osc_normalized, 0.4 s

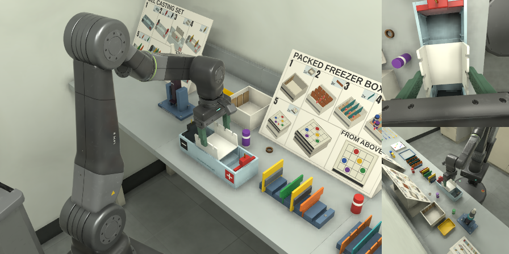R 501 -93 114, 7 -3 -100, -95 31 -8, 83. Camera -369 -595 906, 66 45 -60, 52 -85 -6

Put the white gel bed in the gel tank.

[0.024, -0.004, -0.170, 0.026, 0.099, 0.001, -0.33]
